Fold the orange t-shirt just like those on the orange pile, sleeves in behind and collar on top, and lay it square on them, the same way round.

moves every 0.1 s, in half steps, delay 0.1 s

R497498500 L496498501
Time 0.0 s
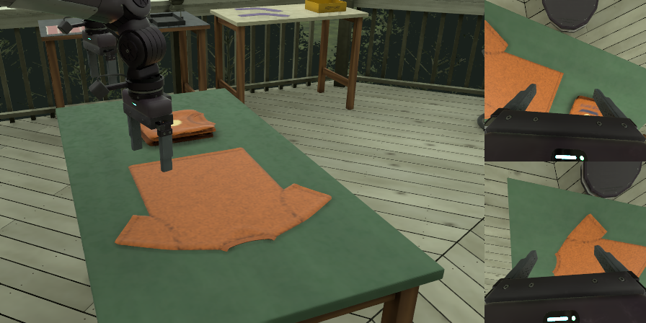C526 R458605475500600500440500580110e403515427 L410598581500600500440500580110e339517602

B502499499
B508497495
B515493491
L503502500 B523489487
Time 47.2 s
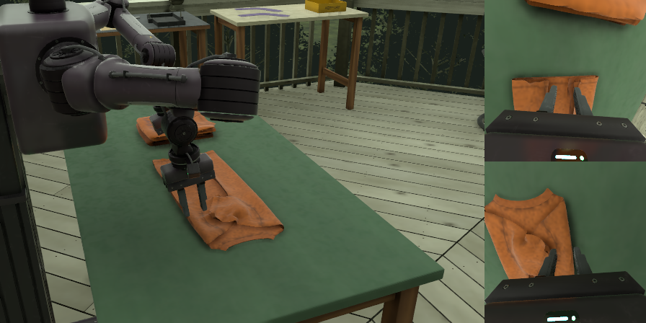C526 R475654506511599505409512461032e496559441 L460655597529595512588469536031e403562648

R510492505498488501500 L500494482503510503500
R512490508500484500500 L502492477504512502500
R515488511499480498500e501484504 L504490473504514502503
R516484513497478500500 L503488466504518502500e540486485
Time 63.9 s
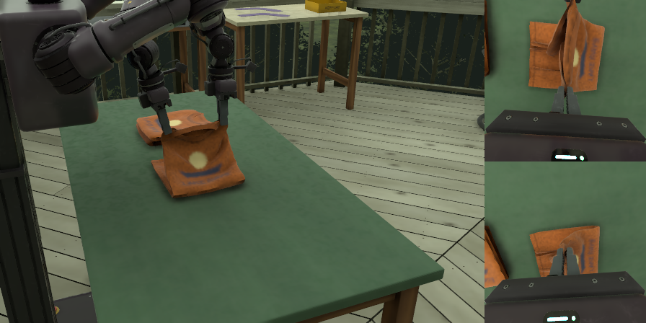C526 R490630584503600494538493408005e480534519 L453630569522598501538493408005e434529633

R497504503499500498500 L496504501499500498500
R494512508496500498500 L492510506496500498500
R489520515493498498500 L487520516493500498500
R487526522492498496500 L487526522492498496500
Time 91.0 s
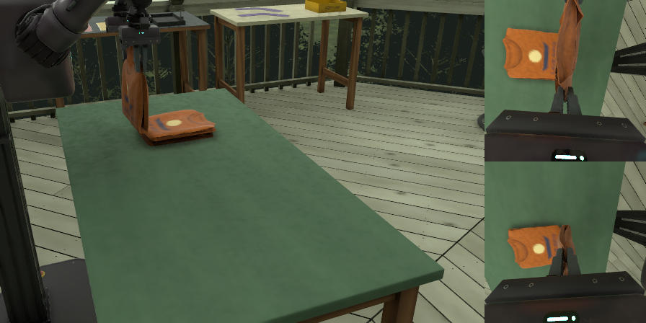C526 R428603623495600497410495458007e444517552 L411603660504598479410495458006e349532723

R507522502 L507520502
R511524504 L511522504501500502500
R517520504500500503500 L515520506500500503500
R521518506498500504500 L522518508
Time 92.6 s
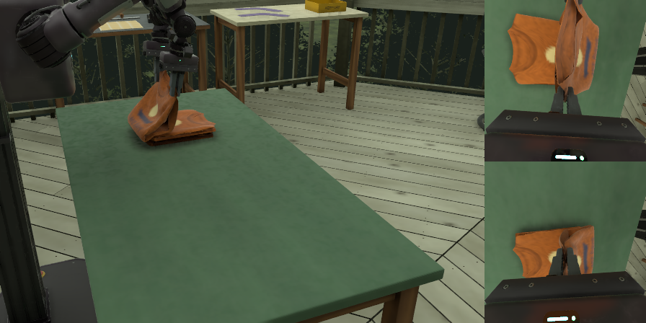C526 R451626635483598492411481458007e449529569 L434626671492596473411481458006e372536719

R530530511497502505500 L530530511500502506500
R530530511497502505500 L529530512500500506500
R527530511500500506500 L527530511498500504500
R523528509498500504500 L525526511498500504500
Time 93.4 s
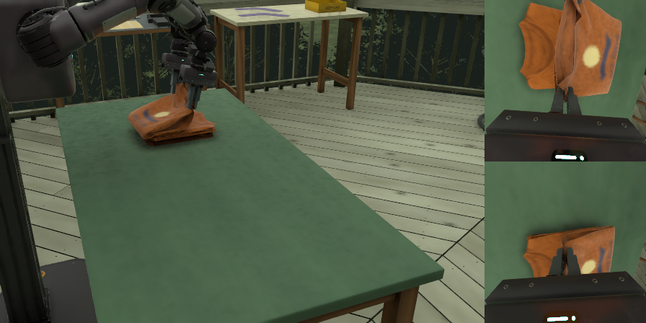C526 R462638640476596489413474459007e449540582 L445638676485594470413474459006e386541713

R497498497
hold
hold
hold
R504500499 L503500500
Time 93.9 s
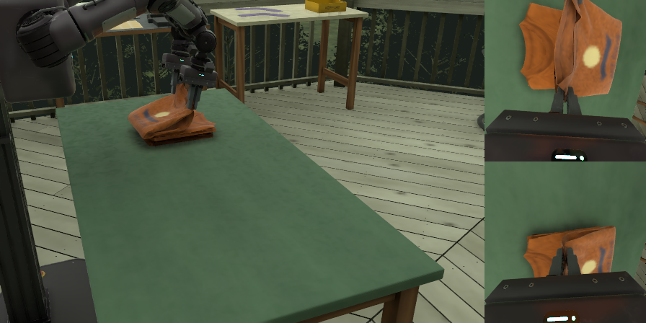C526 R462638640476597489413474459007e449540582 L445638676485594470413474459006e386542713

R508502501 L507502502
R511504504 L513504502
R515506506 L517504504
R518508506 L518506506
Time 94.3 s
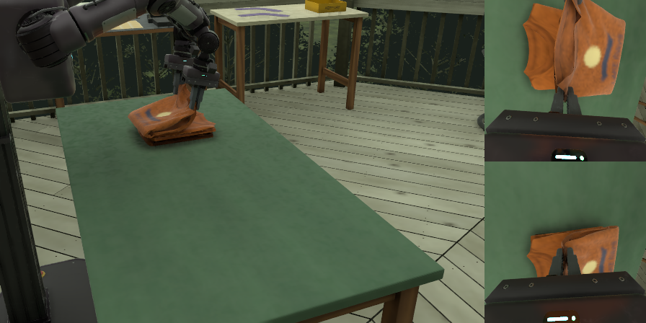C526 R465639641476596489413474459007e449541584 L448639677485594470413474459006e388542712

R518508506 L518510509
R515510506 L516512507e521520490
R515514506 L515512506e519524492
R514516504 L515516506
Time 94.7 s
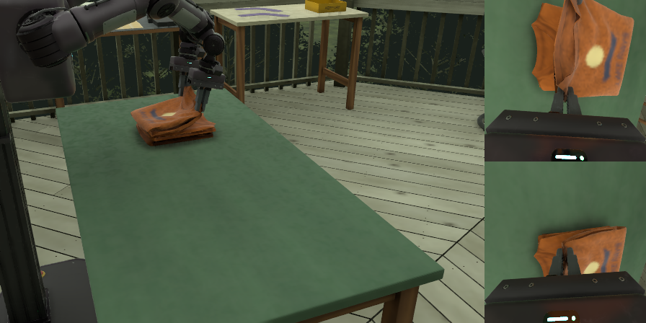C526 R469642643476596489413474459007e447544588 L452641679485594470413474459006e391544710

R513518502 L514518504
R511520501 L510520502
R508522501 L510520502
R506520500 L507518502
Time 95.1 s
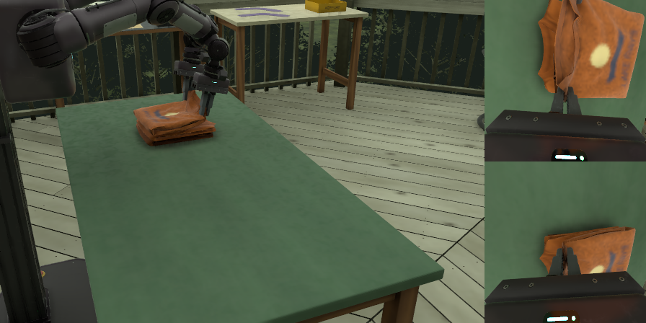C526 R472646644476596489413474459007e446548592 L455646681485594470413473459006e394548708

R506518500 L503518500
R503518497 L503516500
R502514499 L503514500
R500510497 L502510499
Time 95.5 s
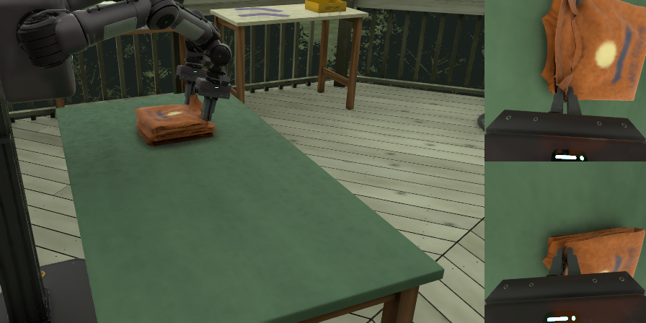C526 R474650645476597489413474459007e446552594 L457650681485594470413474459006e396550707

R499508496 L500508497
hold
hold
hold
hold
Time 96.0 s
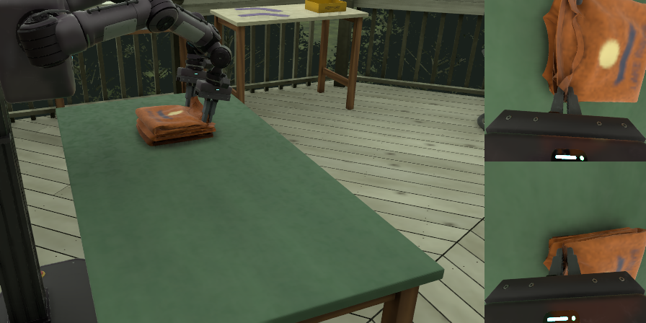C526 R474652645476596489413474459007e446554595 L457652681485594470413474459006e397551706

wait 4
R504500499502500496511e500510503 L503498500502500496512
R508498501504500492523e502510499 L508496504504500492524
R510498502505500490500 L511496504505500490500
R511498504504500492527e504510499 L513498502505500490528
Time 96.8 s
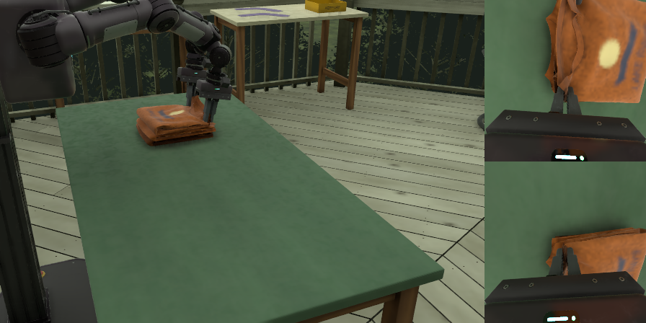C526 R475652646480598490412478458014e446554594 L458651682489595472412478459006e396551707

R508498501504500492500e503510497 L510498502504500492500
R506498500504500492500 L507496502504500492500
R508498501504502492500 L508498504505500490500
R511498504505500490500 L512498505505500490500
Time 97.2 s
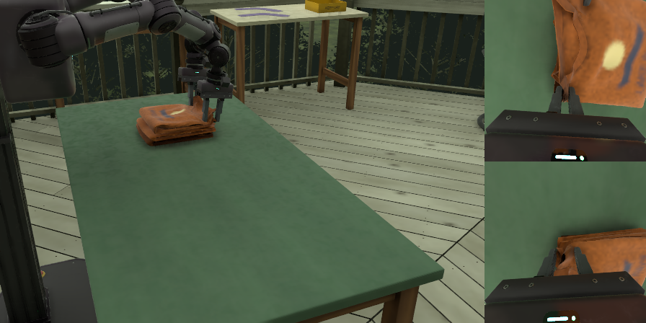C526 R478652647486599493411484458034e448554592 L461651683495597475411484458018e395551709

R516498507507500489500e503512497 L518500506504500489500
R522498508505500488500e503516500 L522500508505500488500
R525500508505500488500 L523500509507500489500
R525498508505500488500 L525498511505500488500
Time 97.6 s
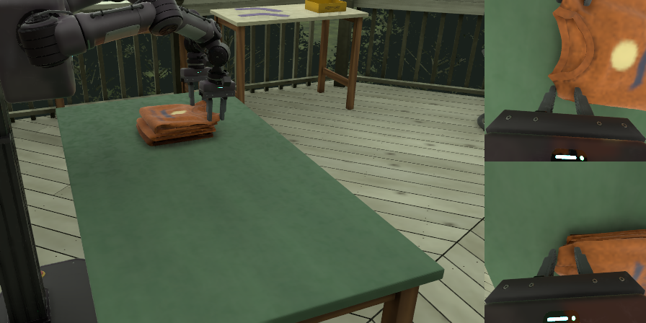C526 R482652649494600497410494457034e449555590 L465651685503598478410494458034e394551710

R522496508507500486500 L523496509505500488500
R521492509508500488500 L519492507505500488500
R518482506505500490500 L518480506505500490500
R513470502503500495511 L514470504503500495511
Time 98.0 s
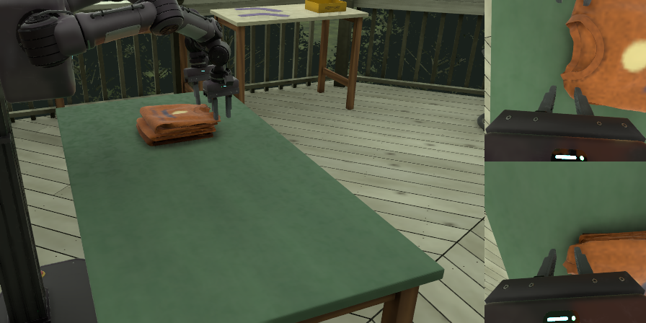C526 R488651651503600501410503458034e450554588 L470650688512598482409503458034e393550710

R502456499 L503456500
R492446494500500500526 L492444496502500499526
R481436490498500501500 L482436491500500500500
R474430485498500504535 L474430485498500504535
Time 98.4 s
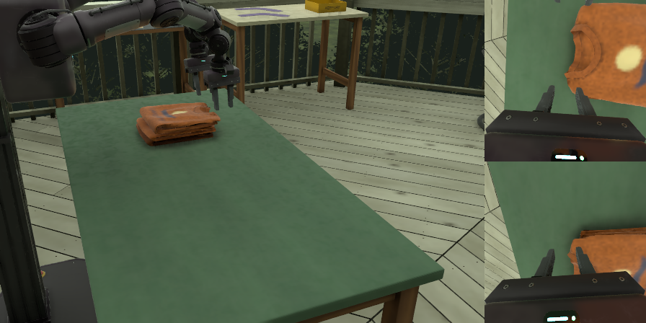C526 R487639651505600502410505457054e450547586 L470638688513598483410505458054e390544711

R467426483498500504500 L469426482
R463426478498500504521e492452481 L463424481498500504521
R458426478498500504500e489448481 L458424478497500505500
R454426476498500504514e483444480 L455426478497500505514
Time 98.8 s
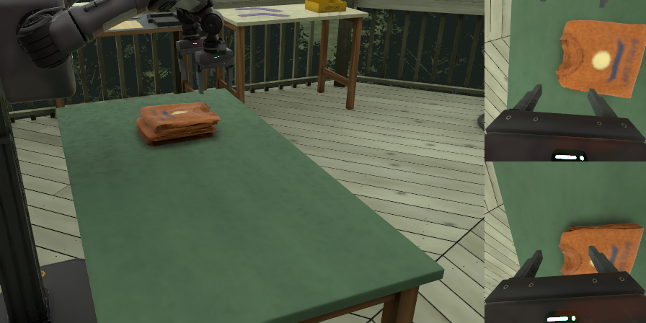C526 R481624648502600501410502457090e449539581 L464624685511598482409502458089e385538713

R454432476e482448479 L455432478
R457440476498500501507e483456477 L455440478501500502507
R461452478e486464480 L462452480
R466462482e484468484 L469462482
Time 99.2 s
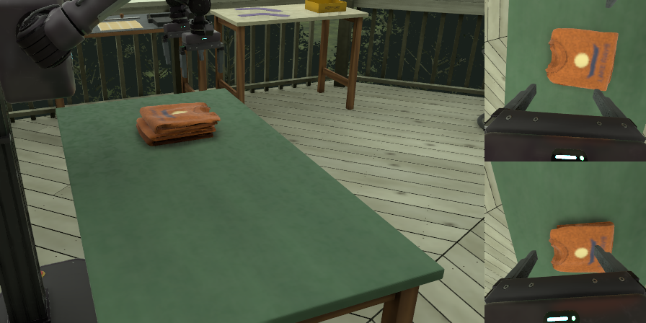C526 R471610644501600500410501457110e446526574 L454610680509598481409501458109e376532714

R476474487e487476490 L476474487
R483482489e490484495 L481482490
R489492493e494492500 L489490493
hold
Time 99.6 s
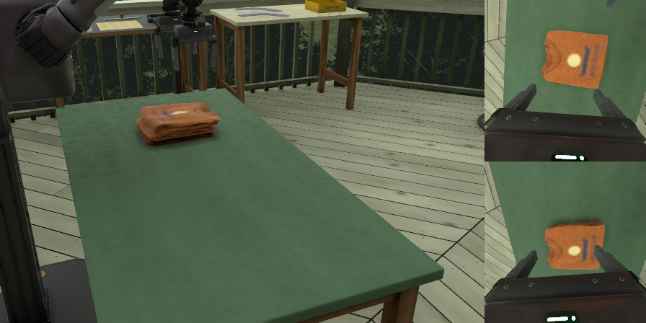C526 R466605642501600500410501457110e443520570 L449605678509598481409500457109e372529715

hold
hold
R496504495 L497504497
R495510497 L495510497
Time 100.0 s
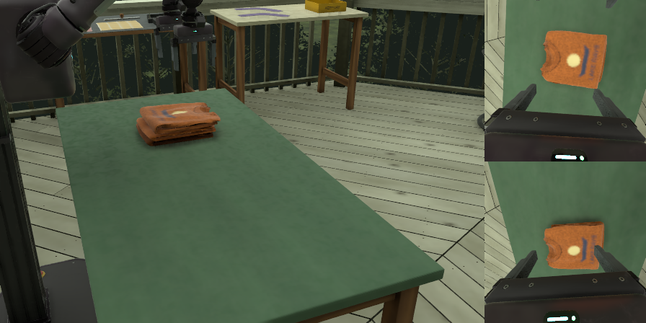C526 R466605642501600500410500457110e443520570 L449605678509598481409500458109e372529715

R493520495 L493520495
R490528495500502503500 L492530494498502501500
R489538493 L492538494
R489546493 L489544493
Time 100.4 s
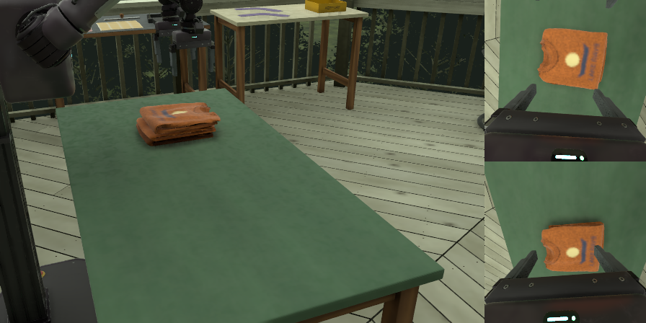C526 R465610641500600500409499458110e444522570 L448610678508598481409499458109e372531716

R486552493500502500500 L486552493
R484554493 L486556493500502503500
R481558493498502501500 L486558493e514518501
R484562493500502503500 L488560492500502500500e513520502
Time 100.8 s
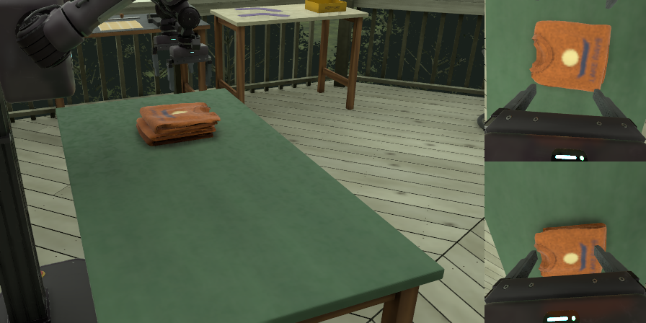C526 R462622640499600499409499459110e448528570 L446622677507598480409498459109e373536718

R482562491 L485562492500502500500e512526505
R482562491500502500500 L485562492498502501500e514526504
R484560493500502500500 L486560493
R485556494500502503500 L486556493500502500500
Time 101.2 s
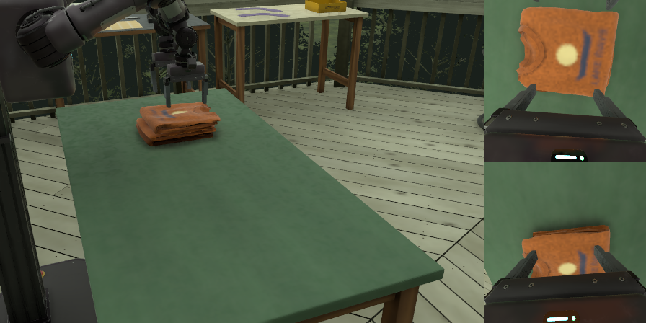C526 R459637639498600498408498460110e451535572 L443636675506598479408497461109e375541720

R486552493e506528513 L488550492
R486548493 L489546493
R488540495500502500500 L490540495500502503500
R490532495 L490532495
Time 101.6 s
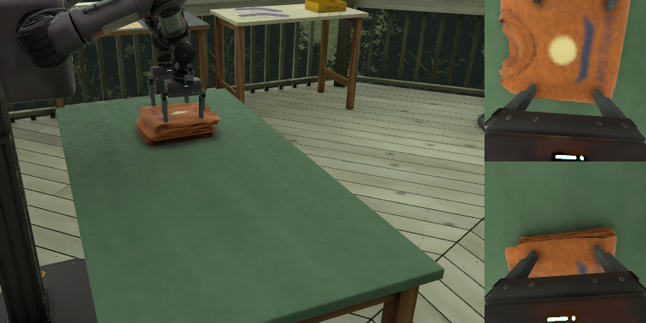C526 R456648638497600498408496461110e453541574 L441648674505598479408496461109e377547720

R493522495 L495522497
R493512495 L495514497
R493506495
R495506494 L493504495
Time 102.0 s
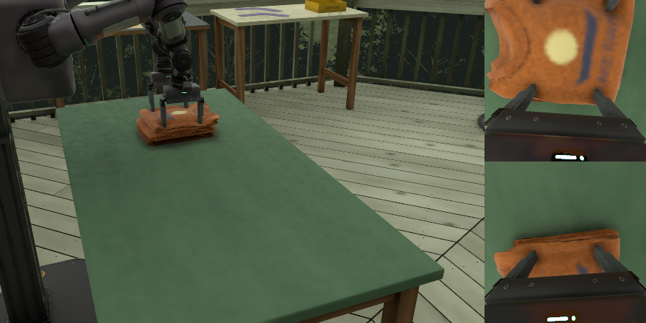C526 R455652638497600498408497462110e454544575 L440652674505598479408496462109e378549720

R494504492 L492504494
R491504492 L489504493498498501500
R489504491500498503500 L488502492
R488504489 L484502490
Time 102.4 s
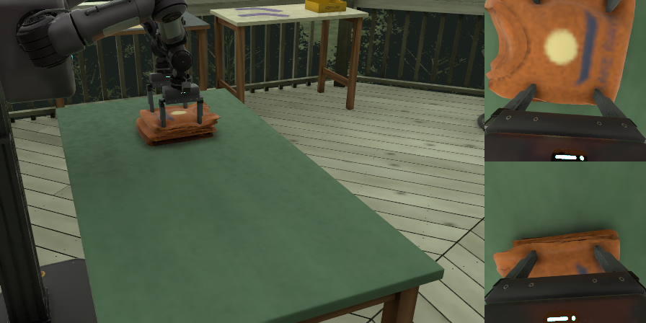C526 R454652638498600499408498462110e454544574 L439652674506598479408497461110e377549721

R487504488498498504500 L484502490500498503500
R487504488497498503500 L485502489
R487504488497498503500 L485502489498498504500
R488504489 L485502489498498504500
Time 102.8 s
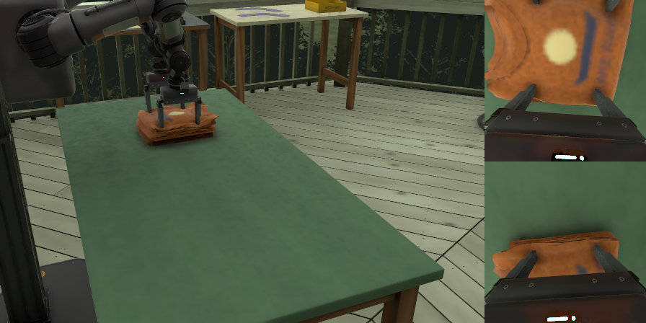C526 R453652637498600499408497460110e454544573 L437652672506598480408497460110e376549721

R490504488500498503500 L487502490
R490504488 L487502490500498503500
R491504492497498503500 L488502492
R492504494
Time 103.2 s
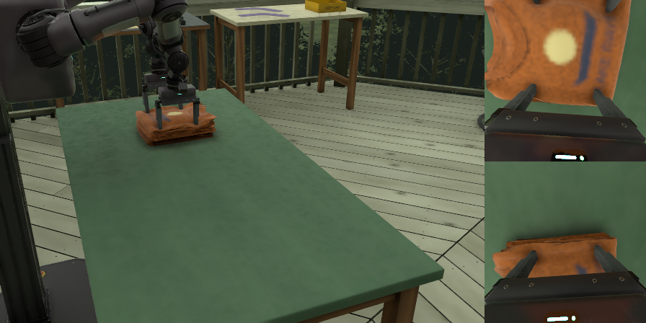C526 R452652636498600499409498459110e455544572 L436652671506598480409497459110e376550722

R494504492
hold
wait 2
R495498494 L493498495
R495492494 L493492495
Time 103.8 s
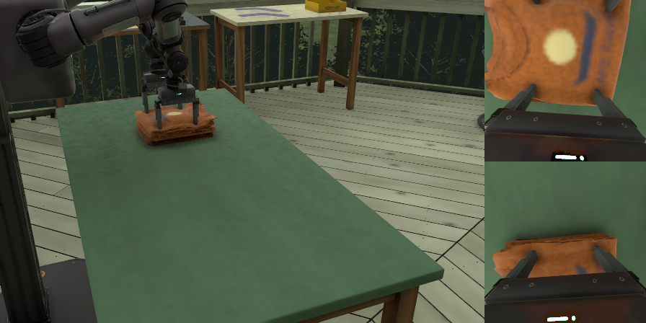C526 R451652635498600499409498459110e454543572 L435652671506598480409497459110e375549722

R495480494500500503500 L495480497
R496468495 L497468497
R499458496500500500500e493474495 L499458498500500500500
R500452497e490468495 L499452498
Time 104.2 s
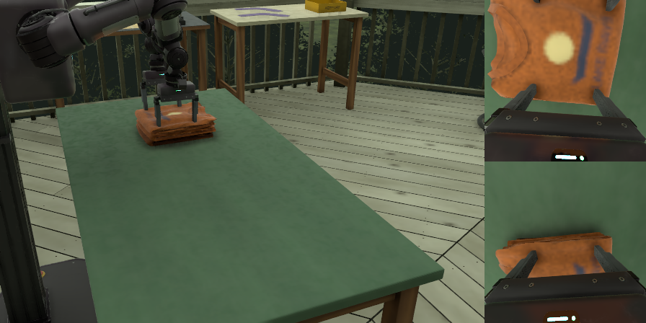C526 R451647635497600498409496459110e454540570 L435647670505598479409496459109e373547722

R502446499502500499500 L499446498502500499500
R500444497 L499442498
R499438496 L499438498e486470496
R499436496500500497500 L499436498502500499500
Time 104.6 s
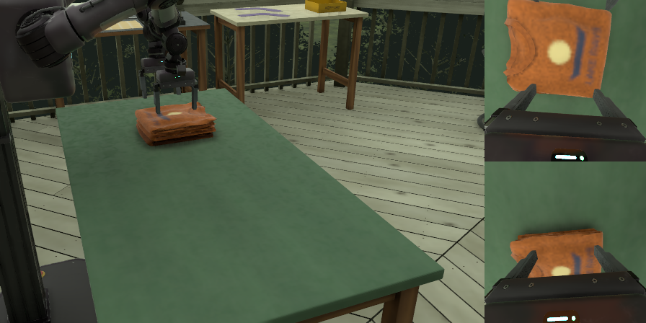C526 R451637635498600499409497459110e452534568 L435637671506598480409497459109e371543722

R499436498 L499436498
R499436498 L499436498
R500438497e482468491 L499438498500500497500
R500442497502500499500 L499440498
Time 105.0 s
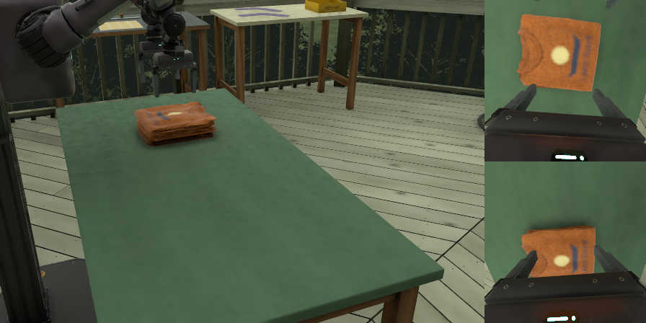C526 R451623635499600499409499459110e449527564 L435623671507598480409498459109e367537721

R499444498 L499444498
R499450496 L499450498
R499458496 L500458497
R500466497499500498500 L500466497502500499500
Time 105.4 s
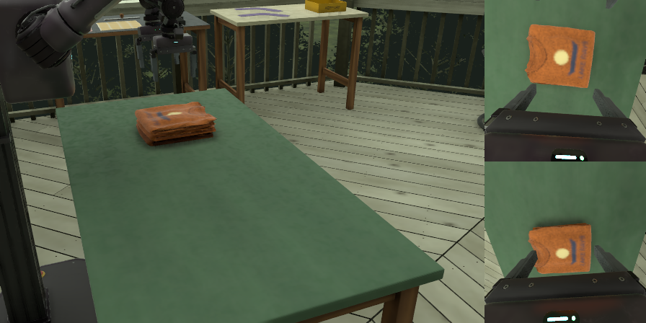C526 R451610635499600500409499459110e445520561 L435609671508598480409499459109e363533720

R500476497 L499476498
R499484498 L497484497e500488494
hold
hold
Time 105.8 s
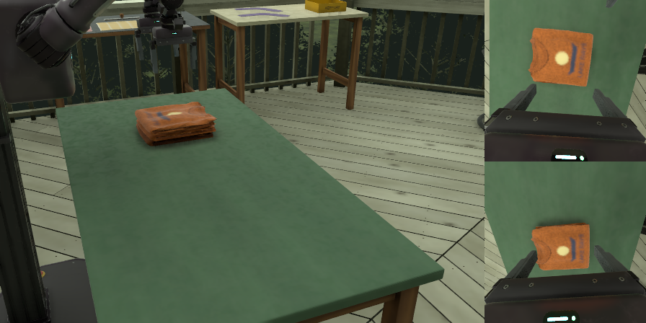C526 R451605635500600499409500459110e444519561 L435605671509598481409500459109e362531720

hold
R497500497502500499500
L499498498
hold
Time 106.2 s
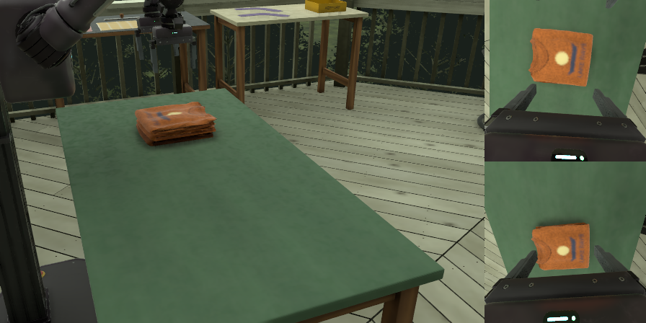C526 R451605635500600500409500459110e444519561 L435605671509598481409500459109e362531720

hold
hold
hold
hold
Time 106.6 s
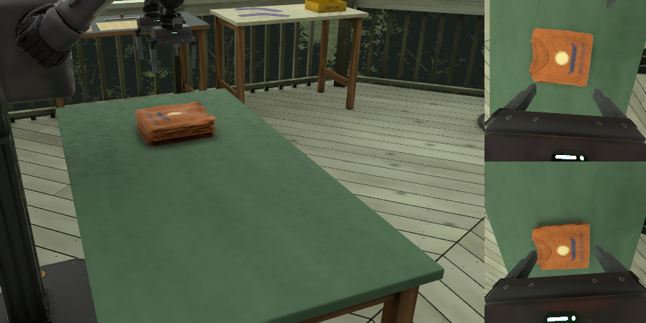C526 R451605635501600500409500459110e444519561 L435605671509598481409500459109e362531720

hold
hold
hold
hold
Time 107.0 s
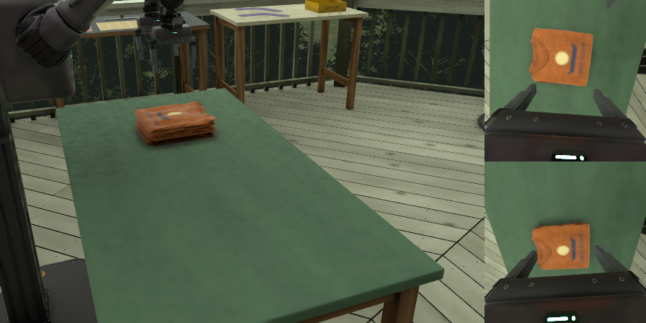C526 R451605635501600500409500459110e444519561 L435605671509598481409500459109e362531720

done
